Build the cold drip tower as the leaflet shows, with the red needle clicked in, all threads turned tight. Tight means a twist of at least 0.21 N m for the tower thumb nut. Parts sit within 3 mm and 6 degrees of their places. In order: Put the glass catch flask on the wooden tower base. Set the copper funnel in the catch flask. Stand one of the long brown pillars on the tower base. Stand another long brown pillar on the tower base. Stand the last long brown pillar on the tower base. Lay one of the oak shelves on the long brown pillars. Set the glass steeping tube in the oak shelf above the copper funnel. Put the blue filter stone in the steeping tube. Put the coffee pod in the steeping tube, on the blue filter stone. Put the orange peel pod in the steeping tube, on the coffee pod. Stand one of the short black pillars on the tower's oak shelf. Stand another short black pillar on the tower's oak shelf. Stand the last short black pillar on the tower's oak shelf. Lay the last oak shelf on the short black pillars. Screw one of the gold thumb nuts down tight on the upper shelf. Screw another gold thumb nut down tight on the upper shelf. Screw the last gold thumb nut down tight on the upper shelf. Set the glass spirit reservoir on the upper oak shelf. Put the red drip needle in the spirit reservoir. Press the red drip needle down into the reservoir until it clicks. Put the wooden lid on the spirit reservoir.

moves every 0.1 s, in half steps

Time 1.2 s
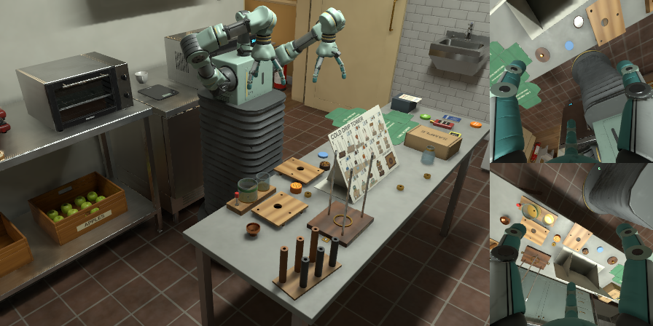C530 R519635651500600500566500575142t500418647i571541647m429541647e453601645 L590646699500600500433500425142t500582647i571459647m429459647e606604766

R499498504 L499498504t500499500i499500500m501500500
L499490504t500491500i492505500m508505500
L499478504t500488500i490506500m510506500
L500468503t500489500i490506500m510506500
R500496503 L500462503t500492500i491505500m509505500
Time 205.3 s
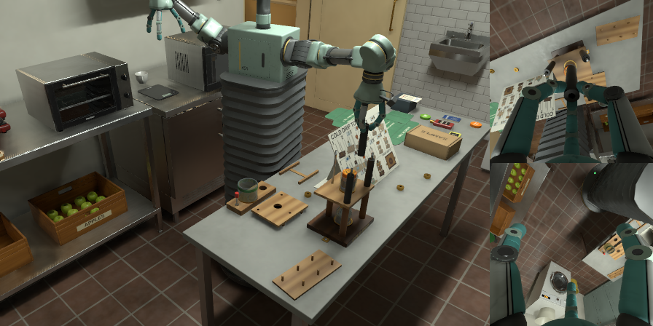C530 R419595684499600500584500446142t500418647i571541647m429541647e403560748 L595638549500600500446500416018t500517646i515492646m485493646e617602612

hold
R496500502 L491496511500516500500
L486494522500536500500
L480494538500560500500
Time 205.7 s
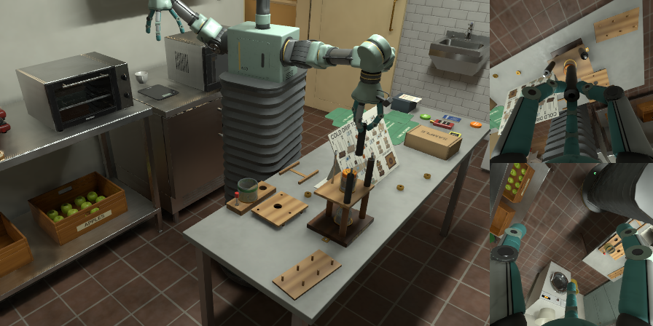C530 R418595683500600500584500446142t500418647i571541647m429541647e403561748 L593638550500600500436500423018t500517646i515492646m485493646e617602612

L474492549500580500500
L468492556500592500500
L462492560502600501500
L462494560502602501500
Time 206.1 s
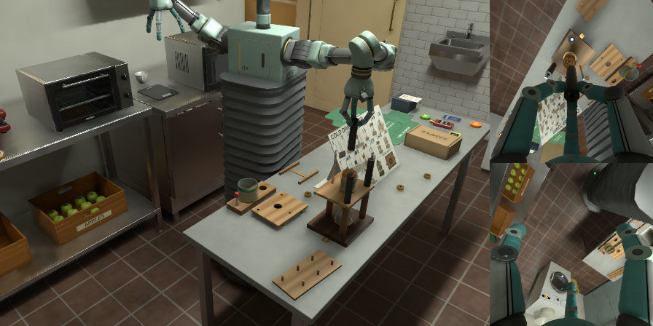C530 R419595684500600500584500446142t500418647i571541647m429541647e403561748 L588637559500600500406500466018t500517646i515492646m485493646e621602615

L461494558502604501500
L463494558500602500500
L466496555500596500500t500489495i490508494m512507493
L475512545500574500500
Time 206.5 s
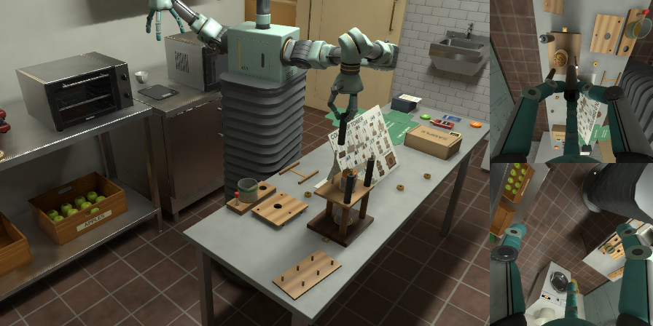C530 R419595683500600500584500446142t500418647i571541647m429541647e403561748 L581637568501600500403501523018t500517646i515492646m485492646e624602618

L483528533502550501500
L490528518502526501500
L495516509
L497502503500504500500
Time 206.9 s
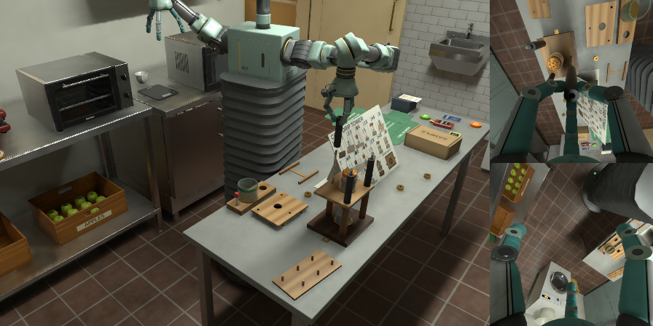C530 R419595683500600500584500446142t500418647i571541647m429541647e403561748 L580641570500600500408500539018t500517646i515492646m486492646e626604619

L500498503
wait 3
Lm511508494
L500496506
hold
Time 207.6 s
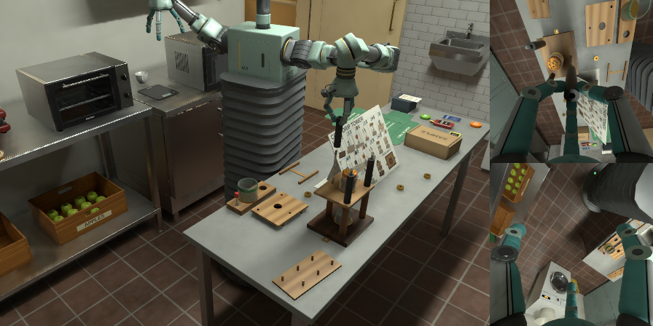C530 R419595683500600500584500446142t500418647i571541647m429541647e403561748 L580641570500600501408500539018t500517646i515492646m486492646e626605619

hold
hold
L500510503
L502522501499500502500
L502532501
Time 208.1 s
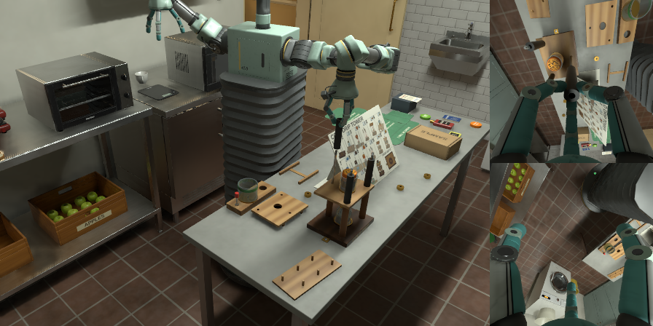C530 R419595683500600500584500446142t500418647i571541647m429541647e403561748 L580644570500600500408500539018t500517646i515492646m486492646e626605619

L502534501
L500534503
L499530504
L499520504
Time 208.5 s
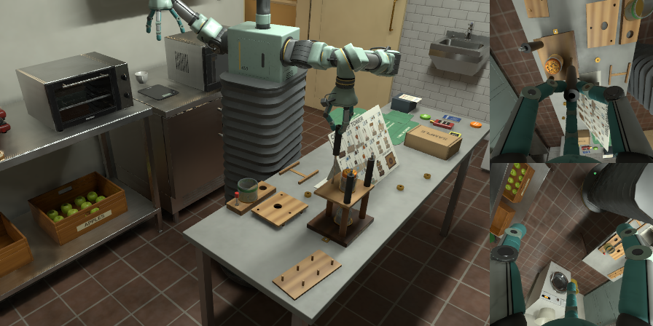C530 R419595683500600500584500446142t500418647i571541647m429541647e403561748 L580650570500600500408500539018t500517646i515492646m486492646e627608620

hold
L500502503i489507494m510509494
hold
hold
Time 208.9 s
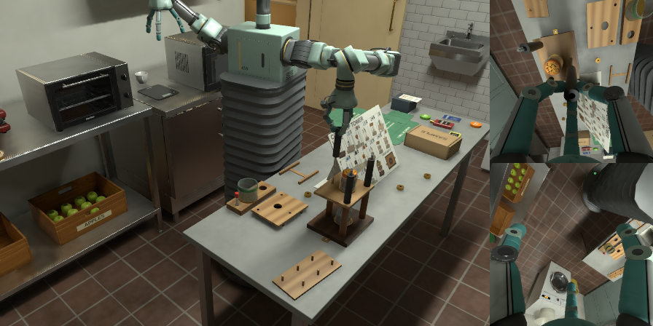C530 R419595683500600500584500446142t500418647i571541647m429541647e403561748 L580651570500600500408500539018t500517646i515492646m485493646e628609620

hold
L499520504
L499546504
L499580504
L500602503
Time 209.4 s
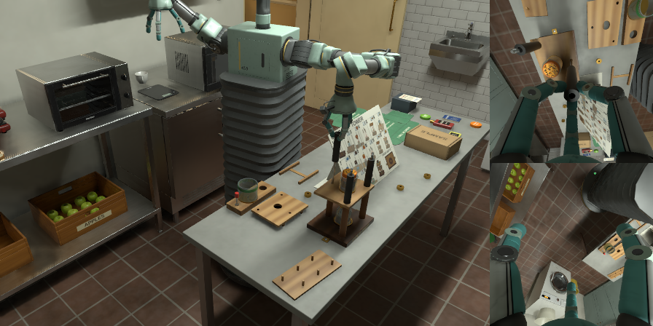C530 R419595683500600500584500446142t500418647i571541647m429541647e403561748 L580658570500600500408500539018t500517646i515492646m485493646e628611620

L500608503
L500602503
L500578503e499510502
L499554504
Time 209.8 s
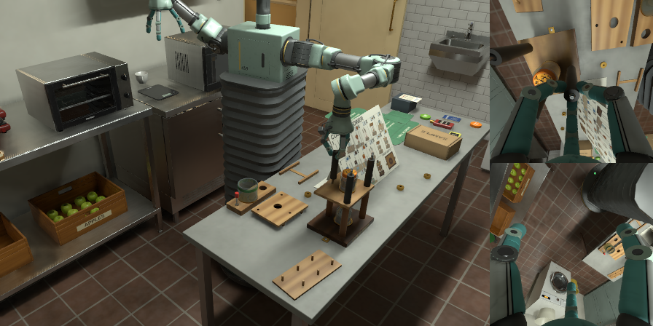C530 R419595683500600500584500446142t500418647i571541647m429541647e403561748 L580675570500600500408500539018t500517646i515492646m485493646e629615621

L499528504
L499512504
hold
hold
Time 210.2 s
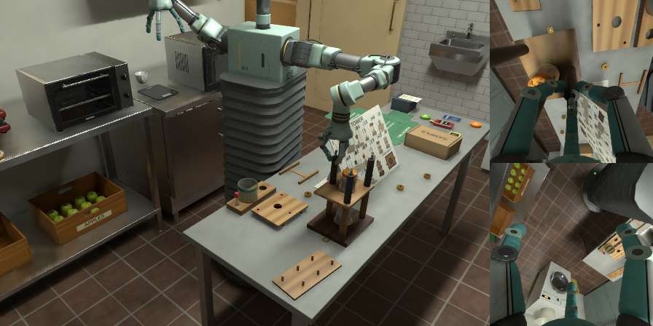C530 R419595683500600500584500446142t500418647i571541647m429541647e403561748 L580679570500600500408500539018t500517646i515492646m485493646e629615621

hold
Lt500494497i495504497m506504497
Lt500499500i499500500m501500500
Lt500501500i501499500m499499500
Lt500503500i502499500m498499500
Lt500504500i503499500m497499500
Lt500508500i507496500m492496500
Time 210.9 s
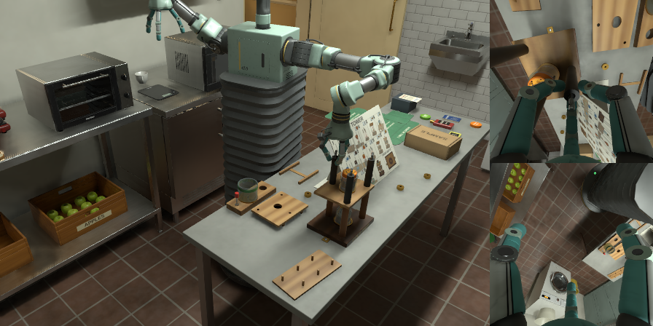C530 R419595683500600500584500446142t500418647i571541647m429541647e403561748 L580680570500600500408500539025t500521646i518490646m482491646e629615621

Lt500515500i514492500m486491500
Lt500522500i520488500m481488500
Lt500525500i523486500m478486500
Lt500523500i521487500m479487500
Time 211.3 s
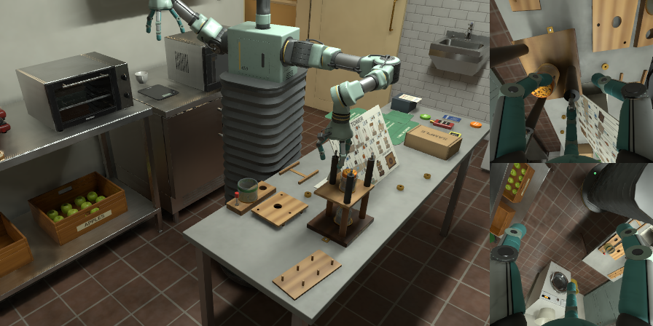C530 R419595683500600500584500446142t500418647i571541647m429541647e403561748 L580680570500600500408500539077t500548647i540477647m461477647e629615621

hold
hold
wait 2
L500496503i501500500m499500500
hold
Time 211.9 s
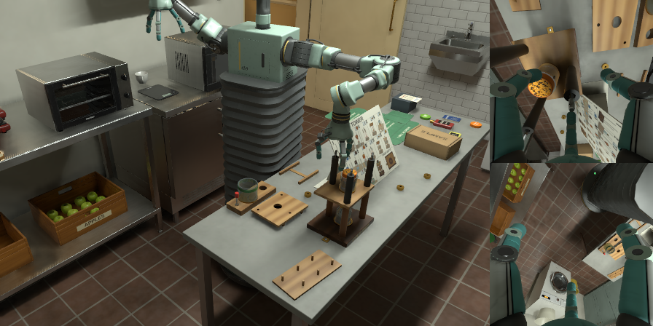C530 R419595683500600500584500446142t500418647i571541647m429541647e403561748 L580680570500600500408500539100t500558647i550471646m450471647e629615621

L500482503
L500460503
L493432502
L482406503500496500500
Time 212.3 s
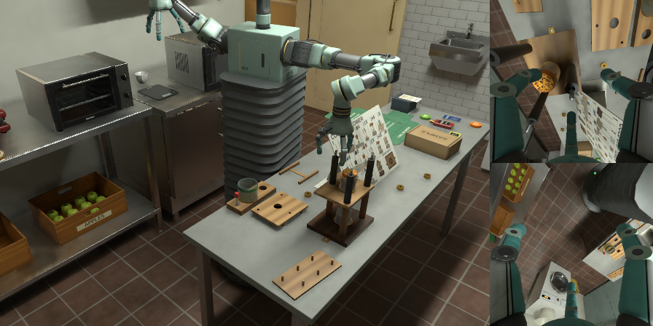C530 R419595683500600500584500446142t500418647i571541647m429541647e403561748 L580673570500600500408500539100t500558647i550471646m450471647e629615621

L452408501500490500500
L413434500500480500500
L382466499500474500500
L365490498500470500500
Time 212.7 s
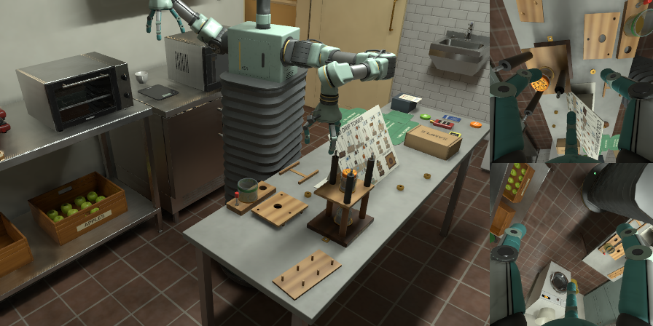C530 R419595683500600500584500446142t500418647i571541647m429541647e403561748 L565663569500600500404500529100t500558647i550471646m450471647e622609615

L374520500500468500500
L398560500500468500500
L425596502500468500500e439526461
L443618502499468502500
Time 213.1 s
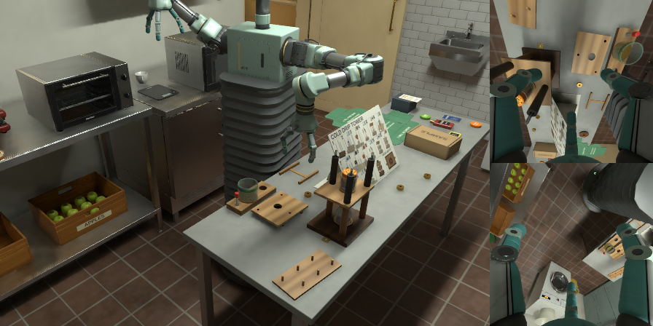C530 R418595683500600500584500446142t500418647i571541647m429541647e403561748 L548673569501600500401500510100t500558647i550471646m450471647e610610606

L451626503499468502500
L453628502499470502500
L455630501499470502500
L457630501499470502500
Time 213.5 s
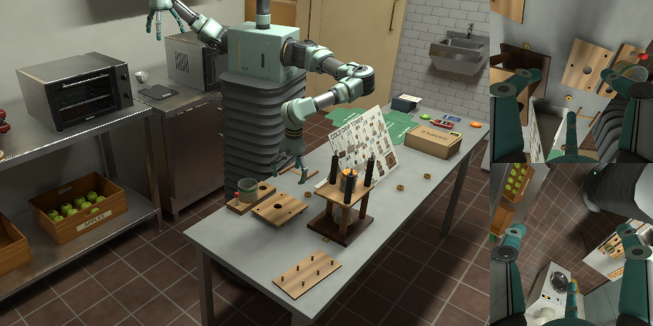C530 R419595683500600500584500446142t500418647i571541647m429541647e403561748 L540695568500600500400500492100t500558647i550471646m450471647e602618602

L459630502499468502500
L459630502499468502500
L461630503500470500500
L462630502500472500500
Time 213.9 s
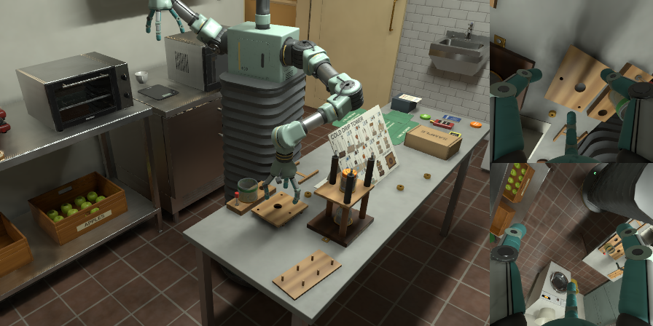C530 R419595683500600500584500446142t500418647i571541647m429541647e403561748 L533718568500600500403500474100t500558647i550471646m450471647e593630599

L469618502500476500500
L480598502499482502500
L490568502
L496536502
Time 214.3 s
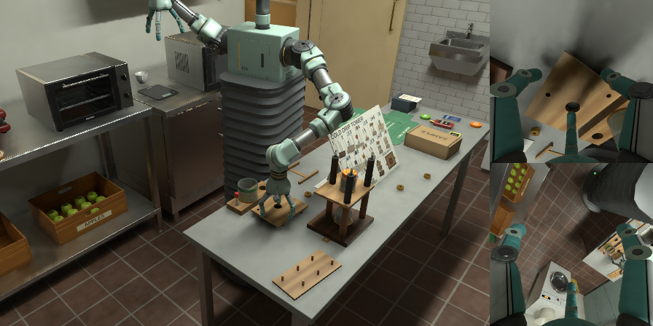C530 R418595683500600500584500446142t500418647i571541647m429541647e403561748 L530734568500600501406500465100t500558647i550471646m450471647e585642599

hold
L500502503
L500498503
hold
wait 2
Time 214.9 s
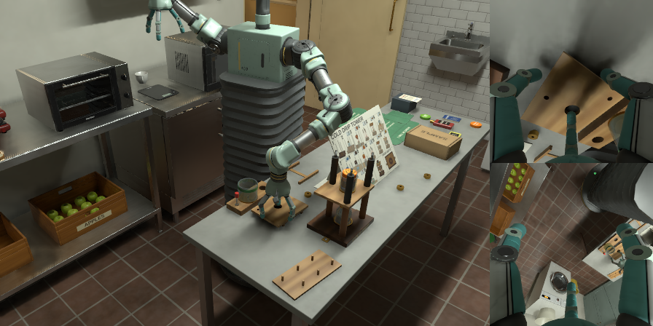C530 R418595683500600500584500446142t500418647i571541647m429541647e403561748 L530735568500600500406500465100t500558647i550471646m450471647e584643599

hold
L502496501
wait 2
L500504500
L500512500
L502520501
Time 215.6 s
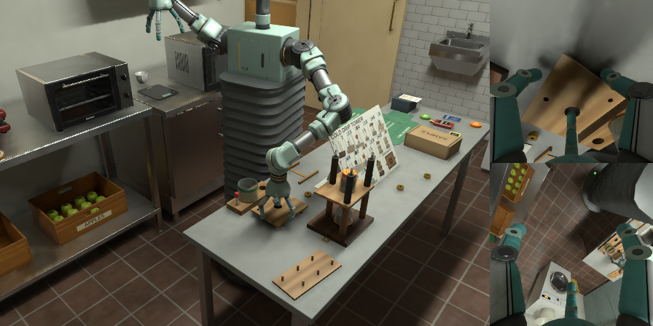C530 R419595683500600500584500446142t500418647i571541647m429541647e403561748 L530737568500600500406500465100t500558647i550471646m450471647e584643599

L502520501498498499500
L502518501
L502514501
L502508501500500500500
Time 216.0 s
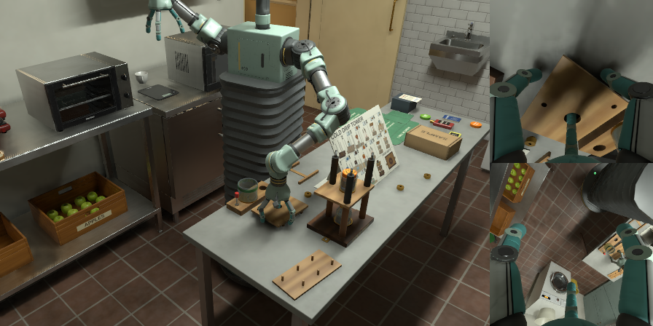C530 R418595683500600500584500446142t500418647i571541647m429541647e403561748 L530740567500600500407500464100t500558647i550471646m450471647e583645599

hold
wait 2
Lt500496500i496502500m504502500
Lt500495500i495503500
Lm504502500
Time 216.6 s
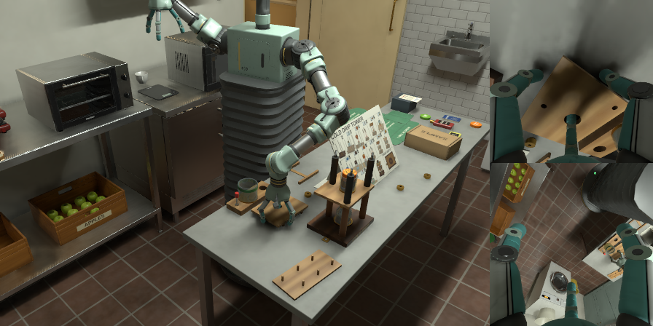C530 R418595683500600500584500446142t500418647i571541647m429541647e403561748 L530740567500600500407500464094t500555647i548472646m452472647e582646599

Li495503500m504502500
Lt500499500i495503500m504502500
Lt500498500m504502500
Lt500497500i496503500m504503500
Lt500495500i500500501m500500499
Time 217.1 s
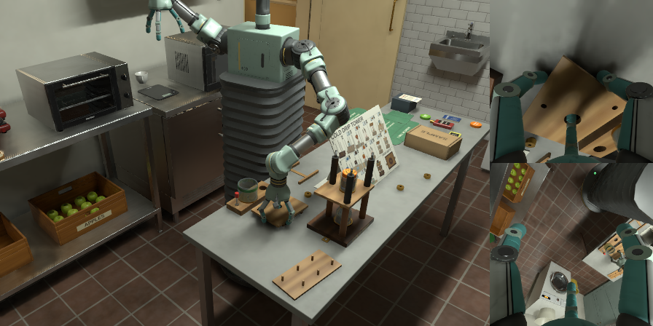C530 R418595683500600500584500446142t500418647i571541647m429541647e403561748 L530740567500600500407500464085t500552647i543476647m456475647e582646599

Lt500495500m500499500
Lt500492499i489506498m511506499
Lt500485498i476513495m523514496
Lt500478496i468518490m532519491
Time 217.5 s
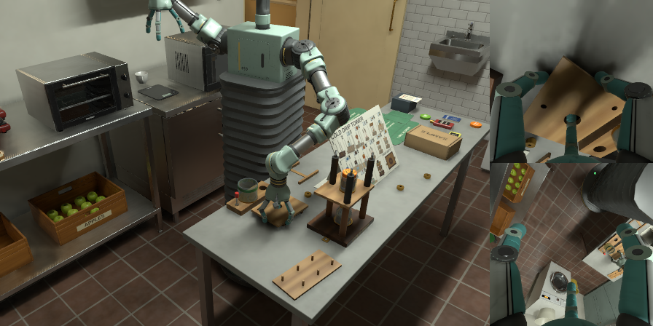C530 R418595683500600500584500446142t500418647i571541647m429541647e403561748 L530740567500600500407500465080t500549647i541477647m457476647e582646599

L500494503i470516491
L500476503m531516491
L500452503i471514491
L502420501
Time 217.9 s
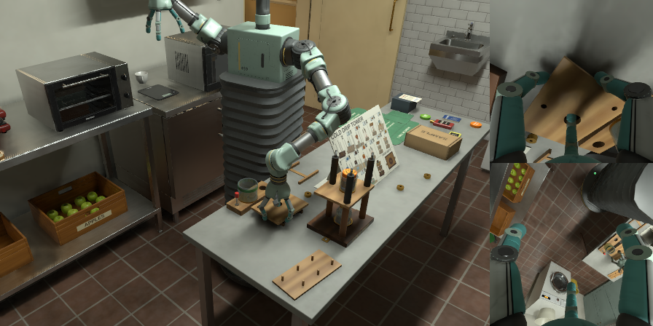C530 R418595683500600500584500446142t500418647i571541647m429541647e403561748 L530736567500600500406500465079t500548647i541478647m458476647e583644599

L502394501m530517491
L500374503
L502366504
L502366504i470513491
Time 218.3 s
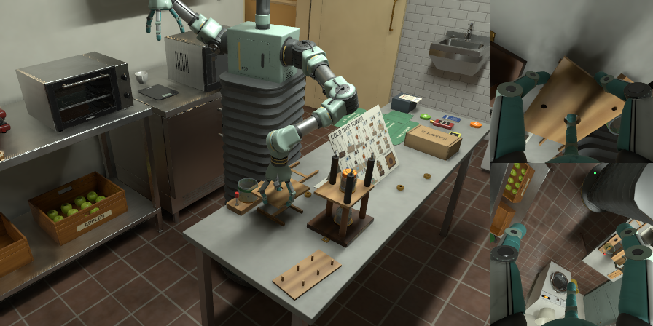C530 R419595683500600500584500446142t500418647i571541647m429541647e403561748 L530716567500600499407500464079t500548647i541478647m457476647e588634598

L502372504
L500388503
L500412503
L500444503
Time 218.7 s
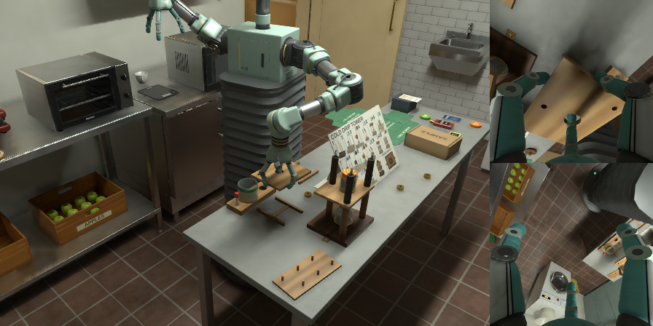C530 R419595683500600500584500446142t500418647i571541647m429541647e403561748 L530699567500600499406500465079t500548647i540478647m457476647e592624598

hold
hold
hold
hold
L503476503500482500500i470512491m530516492
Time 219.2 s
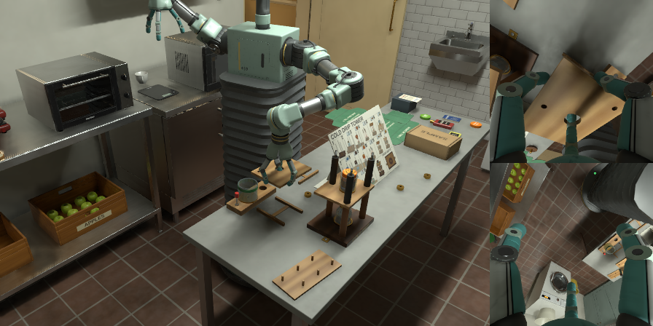C530 R419595683500600500584500446142t500418647i571541647m429541647e403561748 L530697567500600500407500465079t500548647i540478647m457476647e592622598

L503454503500460500500
L506426502500432500500
L507406504500410500500
L510392503500396500500e506458502
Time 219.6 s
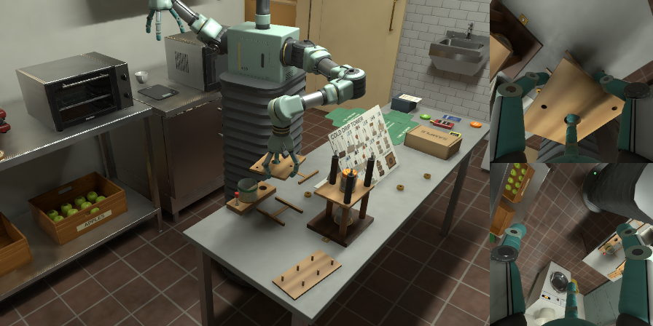C530 R419595683500600500584500446142t500418647i571541647m429541647e403561748 L531688567500600499423500437079t500548647i540477647m457476647e594619598

L512388505501390498500e509456505
L517388504501388498500e510456506
L526394506501388498500e518460510
L550416509500388500500e538476517
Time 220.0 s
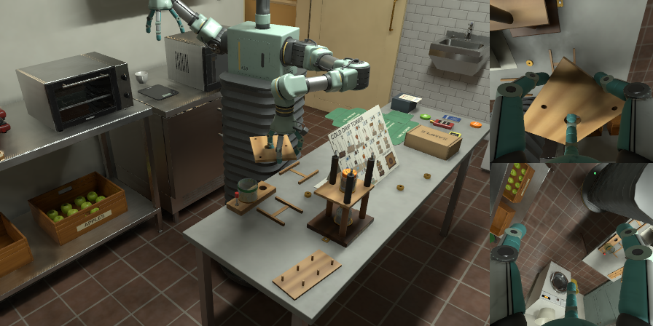C530 R419595683500600500584500446142t500418647i571541647m429541647e403560748 L533670568501600500476500403079t500548647i540477647m457476647e596612600

L576442512500388500500e557488525
L598468515500388500500
L608482516500388500500
R503496503 L612488517502386501500
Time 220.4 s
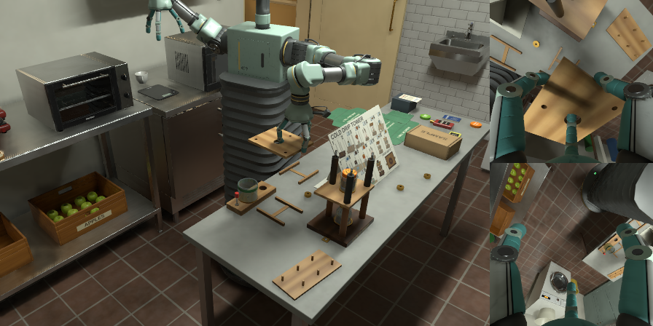C530 R419595683500600500584500446142t500418647i571541647m429541647e403561748 L547662570501600500540499408079t500548647i540477647m457476647e608611605

L612490517502386501500
L612490517500386500500
L611490518500388500500i470512491m531515492
L611488518500388500500
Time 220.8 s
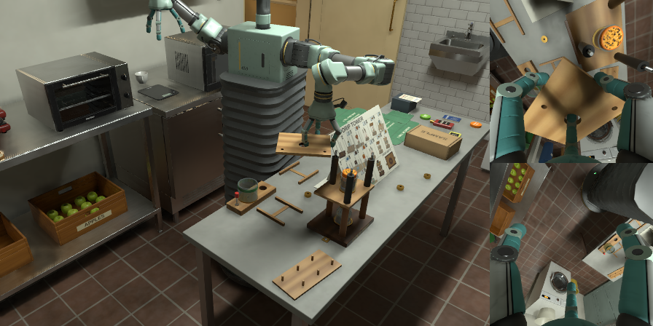C530 R419595683500600500584500446142t500418647i571541647m429541647e403560748 L566661572500600500588500452079t500548647i540477647m457475647e622614614

L611488518500388500500
L609490517500390500500
L605494516500394500500
L582510515500416500500
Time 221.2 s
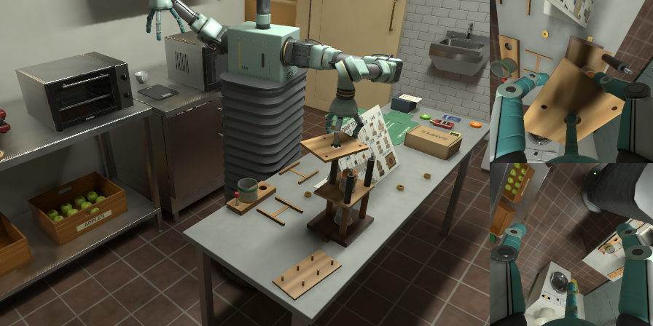C530 R419595683500600500584500446142t500418647i571541647m429541647e403560748 L585660575500600500599500515079t500547647i539476647m457475647e633616624

L556526511498442499500
L529526506498470499500
hold
L503502503497496500500
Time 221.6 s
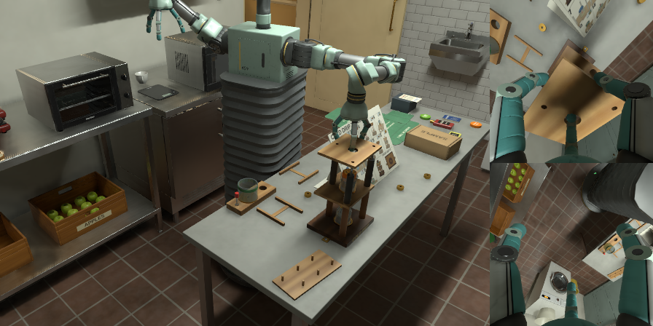C530 R419595683500600500584500446142t500418647i571541647m429541647e403560748 L592665576500600500592500540079t500547647i539476647m457475647e636617629

hold
L499496504
Lm532515491
hold
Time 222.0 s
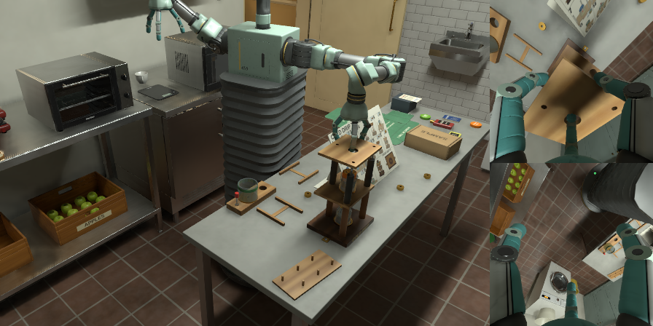C530 R419595683500600500584500446142t500418647i571541647m429541647e403560748 L592665576500600500592500540079t500547647i540476647m457475647e637618629

hold
hold
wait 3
L498494506
hold
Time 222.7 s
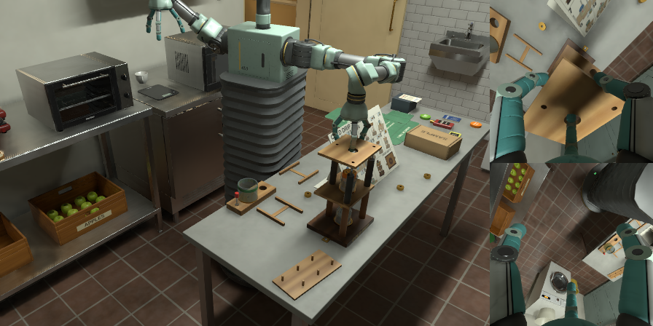C530 R419595683500600500584500446142t500418647i571541647m429541647e403560748 L592665576500600500592500540079t500547647i540476647m457475647e637618629

hold
Lt499481496m532514491
L500496503
hold
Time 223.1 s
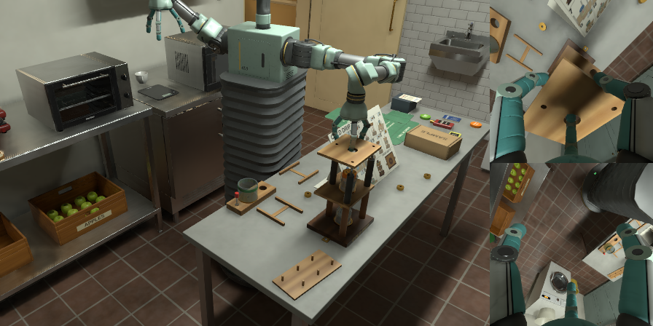C530 R419595683500600500584500446142t500418647i571541647m429541647e403560748 L592665576500600500592500540079t500547646i540476647m457475647e637617629

L500502503
L500514506497500500500
L500520506
L500522506
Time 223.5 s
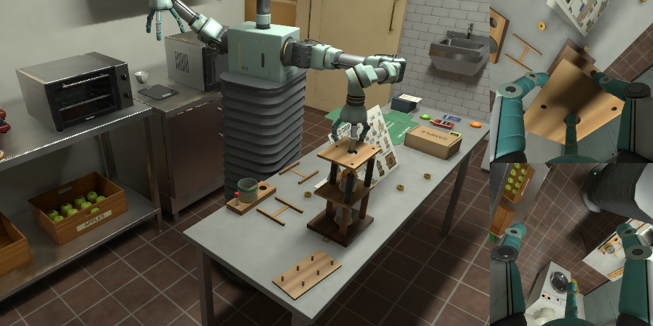C530 R419595683500600500584500446142t500418647i571541647m429541647e403560748 L592667576500600499592500540079t500547646i540476647m457474647e637618630

L502514504
L500508503
hold
hold
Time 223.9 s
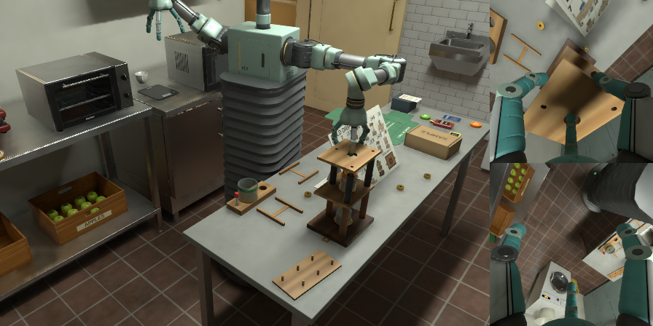C530 R419595683500600500584500446142t500418647i571541647m429541647e403560748 L592670576500600499592500540079t500547646i540476647m457474647e638618631

hold
L499506504499500502500
L499516504
L500520506t499482497i470511491
L499516504
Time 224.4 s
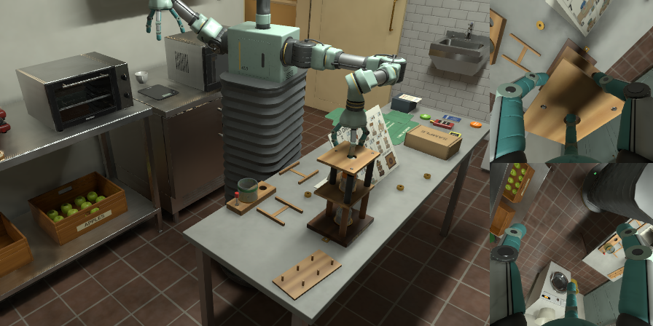C530 R419595683500600500584500446142t500418647i571541647m429541647e403560748 L592672576500600499592501540079t500547646i540476647m457474647e638618631

L499510504
hold
hold
hold
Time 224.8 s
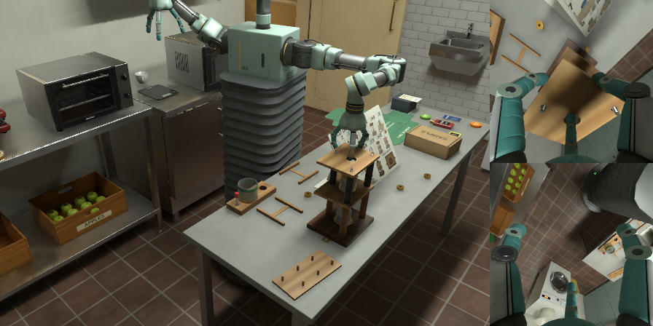C530 R419595683500600500584500446142t500418647i571541647m429541647e403560748 L592674576499600499592501540079t500547646i540476647m457474647e638618631

hold
L500500503497500500500
L500504503
L500504503
L500502503
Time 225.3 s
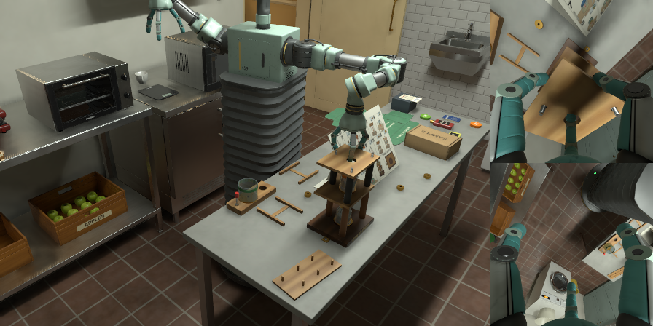C530 R419595683500600500584500446142t500418647i571541647m429541647e403560748 L592675576499600498592501540079t500547646i540476647m457474647e638619631

Lt499483497
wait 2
Lt500491499i484506497m517507497
Lt500499500i500500501m500500501
Lt500502500i501499500m499499500
Lt500503500i502499500m498499500
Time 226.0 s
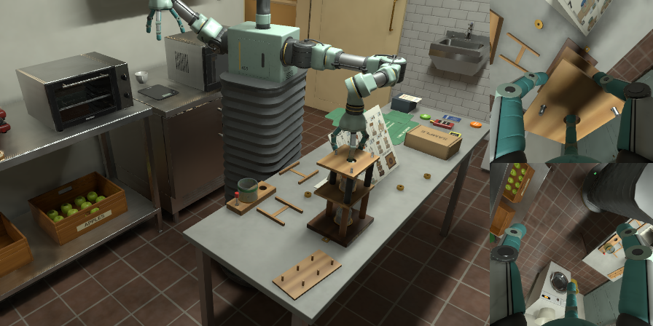C530 R419595683500600500584500446142t500418647i571541647m429541647e403560748 L592675576499600498592501540084t500549646i542475647m455473647e638619632

Lt500504500i503498500m498499500
Lt500508500i507496500m494497500
Li507496500m493496500
Lt500505500i505498500m496498500
